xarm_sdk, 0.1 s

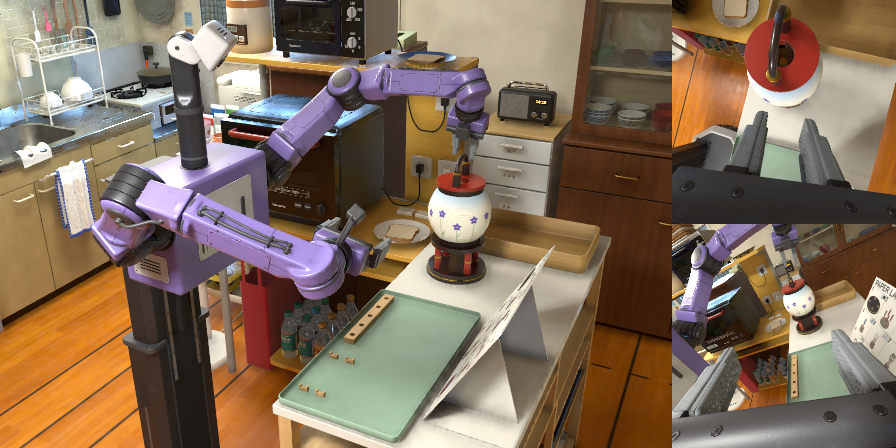R 545 -101 438, -17 97 -15, 96 13 -24, 94. L 500 515 418, -19 39 -90, 98 13 -15, 34. Base. Camera 1146 -1133 1000, -49 77 -41, 85 53 -2
right.set_servo_cartesian([545.3, -100.8, 437.5, -122.2, -73.3, 41.3])
right.set_gripper_position(850)
left.set_servo_cartesian([500.5, 514.8, 417.9, -170.6, -24.0, 93.9])
left.set_gripper_position(311)
base.move(0.0, 0.0, 0.0)

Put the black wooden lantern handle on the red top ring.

right.set_servo_cartesian([545.3, -100.5, 437.5, -122.2, -73.3, 41.2])
left.set_servo_cartesian([501.5, 513.0, 417.8, -170.6, -23.8, 93.8])
base.move(0.1, 0.0, 0.0)
